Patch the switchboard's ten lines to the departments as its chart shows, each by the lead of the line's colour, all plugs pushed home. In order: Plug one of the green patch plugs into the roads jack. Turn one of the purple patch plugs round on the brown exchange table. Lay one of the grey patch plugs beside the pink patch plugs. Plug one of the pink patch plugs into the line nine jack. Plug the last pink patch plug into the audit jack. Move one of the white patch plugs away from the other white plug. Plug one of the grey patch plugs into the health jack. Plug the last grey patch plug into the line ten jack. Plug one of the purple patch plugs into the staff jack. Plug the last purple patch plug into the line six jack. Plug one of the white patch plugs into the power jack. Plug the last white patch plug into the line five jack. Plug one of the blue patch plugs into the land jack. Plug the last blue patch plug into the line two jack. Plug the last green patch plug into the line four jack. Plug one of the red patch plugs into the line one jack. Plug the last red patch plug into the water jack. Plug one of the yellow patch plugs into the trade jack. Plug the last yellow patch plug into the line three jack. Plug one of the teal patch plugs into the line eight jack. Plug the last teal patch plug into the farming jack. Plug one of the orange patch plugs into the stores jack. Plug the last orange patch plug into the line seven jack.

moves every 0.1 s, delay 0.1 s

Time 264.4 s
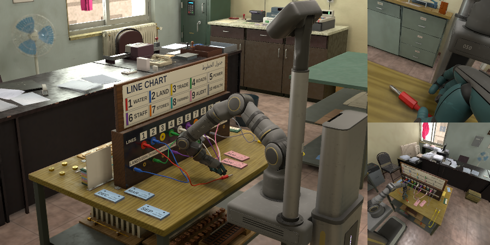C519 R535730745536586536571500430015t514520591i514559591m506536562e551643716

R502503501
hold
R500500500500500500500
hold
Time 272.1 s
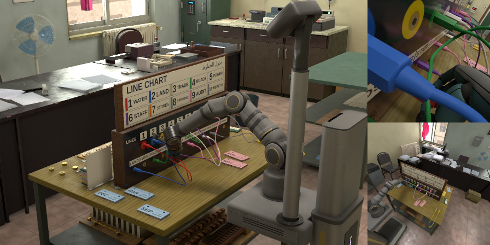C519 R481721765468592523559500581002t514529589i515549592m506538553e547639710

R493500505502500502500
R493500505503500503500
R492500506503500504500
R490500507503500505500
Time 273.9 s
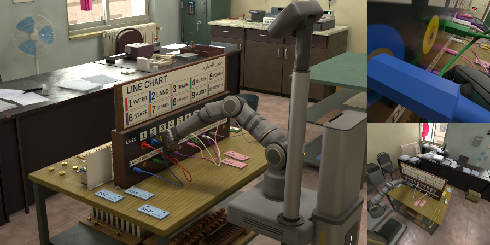C519 R475720770456584532559500581002t510530588i515550592m506538553e545643710

hold
R497501503i507473477
R500501501t507518490i505479485m500500502
R501500500t505504499i501494495m500499505
R501499499t503493502i499507499m500498507
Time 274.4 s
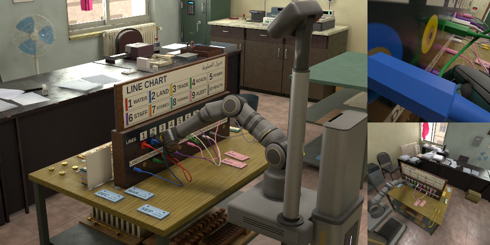C519 R475720769456584531558500581003t511529589i515550592m506538554e545642710

R502497498t503491502i499509499m499499508
R505495496t503491501i499510499m499500507
R511492492t502493501i499506500m499501506
R518488488t502495500i500501500
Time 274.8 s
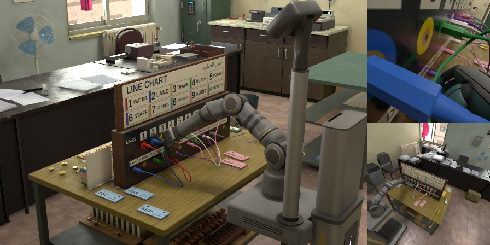C519 R476719768456584531558500581016t514520591i514560591m505537562e547639709

R526485484500501499500m501500500
R532484481499502499500t501499500m500500499
R538485478t499502500
R542487476499502499500t499503500
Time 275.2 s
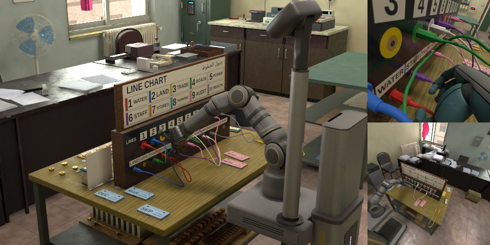C519 R487713761457585531559500581018t515517591i514559591m505537563e554629705

R547487476499502499500
R550486477499502498500t499502500
R553485479
R555484481
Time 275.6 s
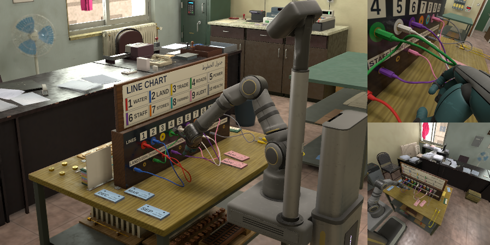C519 R504708753459585532561500580015t514520591i514559591m505537563e564617696

R556484485499501499500
R557485491
R555488503
R553491515499500499500
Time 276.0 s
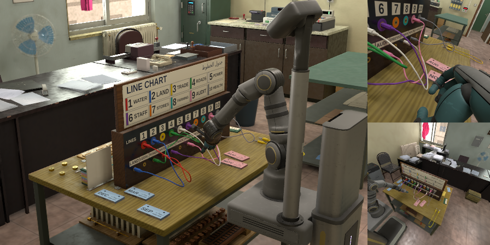C519 R524703749459586532561500579015t514520591i514559591m505537563e575609681

R550494529
R547497539
R542499542
R536500539
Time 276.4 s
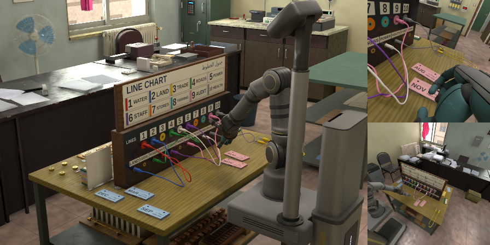C519 R541702761460586531561500579015t514520591i514559591m505537563e579609679

R527500529
R518500520
R509500511
hold
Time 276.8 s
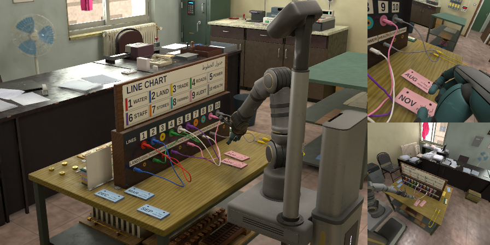C519 R549702770460586531561500579015t514520591i514559591m505537563e580609682

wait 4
R499500500
hold
hold
B500498500
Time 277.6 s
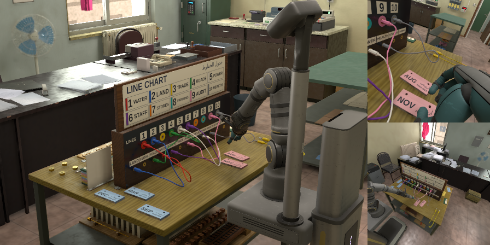C519 R549702770460586531561500579015t514520591i514559591m505537563e580609683

B500491500
R500501501 B500480500
R501501502 B500468500
B500458500
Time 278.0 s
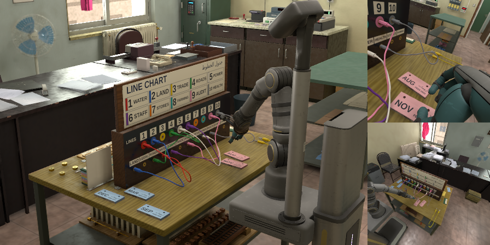C519 R553702775460586531561500579015t514520591i514559591m505537563e585609688

B500450500
B500442499
B500436499
B500432500
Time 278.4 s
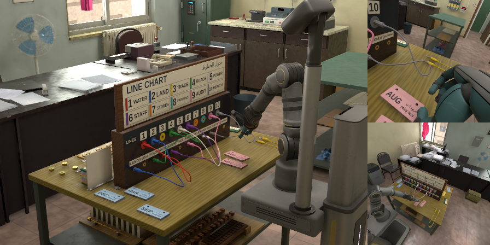C519 R568702793460586531561500579015t514520591i514559591m505537563e599609706

B500429500
B499428500
B499429499
B500432500
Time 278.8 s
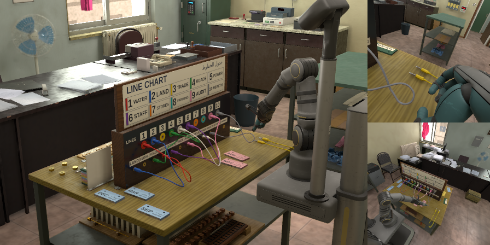C519 R586702816460586531561500579015t514520591i514559591m505537563e617609729

B500436500
B500442500
B500450499
B500459499
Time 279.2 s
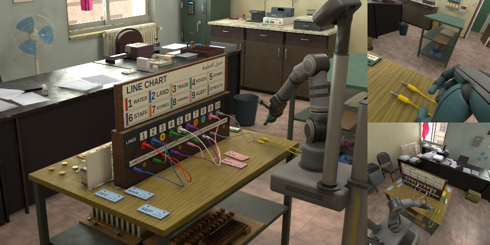C519 R602702836460586531561500579015t514520591i514559591m505537563e632609748

B500468500
B500479500
B500490500
hold
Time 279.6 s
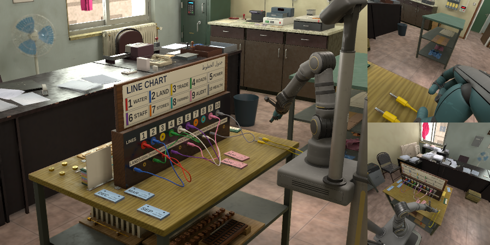C519 R608702844460586531561500579015t514520591i514559591m505537563e638609756

hold
hold
hold
R499504502
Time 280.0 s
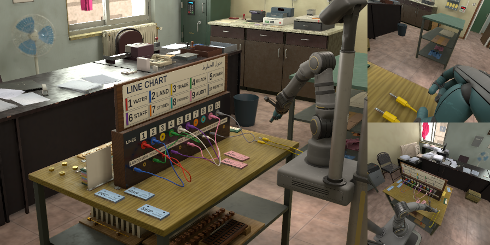C519 R607702843460586531561500579015t514520591i514559591m505537563e638609756

R497510503
R495519504500499500500
R493527506
R492536508500498500500
